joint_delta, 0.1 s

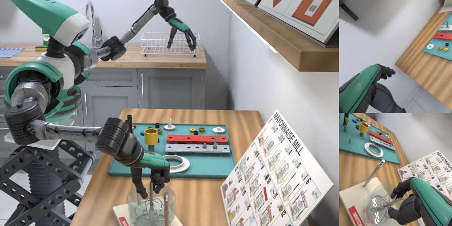R joints 96 78 -72 49 120 -90 -77, 481 -593 120, 6 3 -100, 63 77 6, 20, tips 15 29 124, 24 65 125, 6 64 125, -10 40 66, -21 39 60. L joints 96 67 -42 86 86 -97 -3, 529 395 293, 0 1 -100, -94 34 1, 96, tips 15 12 123, 21 -106 124, 4 -106 125, -13 -107 122, -28 -104 102. Torso joints 200. Base. Camera 575 -1439 640, -5 94 -35, 100 5 0

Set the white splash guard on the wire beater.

R504498502498497497502505t500496500i500504500m500505500r500500499l501500500
